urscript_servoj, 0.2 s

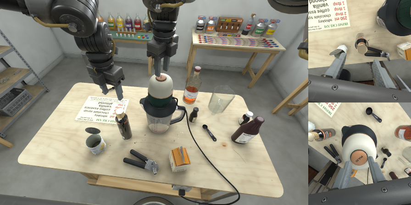R joints 128 -11 -126 70 -61 50 -62, 562 15 388, 0 0 -100, 80 -60 0, 38. L joints 125 27 -115 115 -69 25 -25, 473 194 335, -1 -1 -100, -37 -93 1, 60. Torso joints 919. Base. Head 5 49. Camera 128 7 693, 66 6 -75, 9 -100 0
servoj([2.2333, -0.1935, -2.1972, 1.2136, -1.0662, 0.8674, -1.0788]) # right
rq_move(167) # right
servoj([2.1833, 0.4674, -2.0099, 2.0111, -1.2044, 0.4352, -0.4446]) # left
rq_move(117) # left
set_torso([0.919])
set_base([0.000, 0.000, 0.0000])
set_head([0.0861, 0.8490])

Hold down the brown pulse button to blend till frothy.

servoj([2.2323, -0.1934, -2.1971, 1.2142, -1.0659, 0.8666, -1.0783]) # right
rq_move(182) # right
set_base([0.000, 0.000, -0.0003])
